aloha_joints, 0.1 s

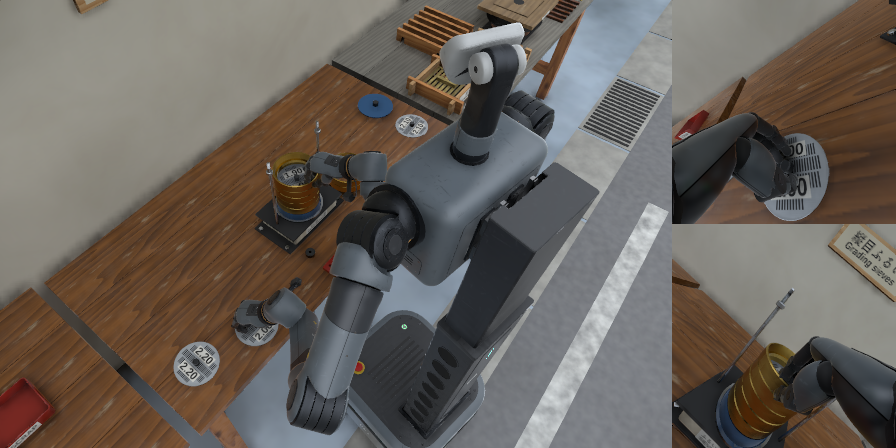R joints 1 18 -55 117 -29 -58 46, 460 37 211, 35 10 -93, 87 33 36, 0, tips 17 39 123, 24 55 125, 6 52 124, -14 57 120. L joints -34 56 -31 111 -23 -47 100, 308 371 20, 1 -1 -100, -84 -54 0, 27, tips 17 -25 124, 25 -68 124, 6 -68 125, -15 -69 121. Torso joints 733. Base. Camera -253 583 1274, 43 -38 -82, -66 -75 0
[-0.594, 0.974, -0.545, 1.945, -0.404, -0.814, 1.751, 0.28, 0.017, -0.025, 0.124, 0.025, -0.068, 0.124, 0.006, -0.068, 0.125, -0.015, -0.069, 0.121, 0.011, 0.314, -0.960, 2.038, -0.504, -1.009, 0.799, 0.00, 0.017, 0.039, 0.123, 0.024, 0.055, 0.125, 0.006, 0.052, 0.124, -0.014, 0.057, 0.120, 0.733, 0.000, 0.000, 0.000]

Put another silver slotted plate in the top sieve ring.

[-0.590, 0.968, -0.548, 1.935, -0.408, -0.810, 1.752, 0.19, 0.017, -0.030, 0.123, 0.025, -0.064, 0.124, 0.006, -0.063, 0.125, -0.015, -0.064, 0.121, 0.009, 0.315, -0.960, 2.034, -0.507, -1.004, 0.803, 0.00, 0.018, 0.043, 0.121, 0.024, 0.052, 0.124, 0.006, 0.052, 0.124, -0.014, 0.057, 0.120, 0.733, 0.000, 0.000, 0.000]
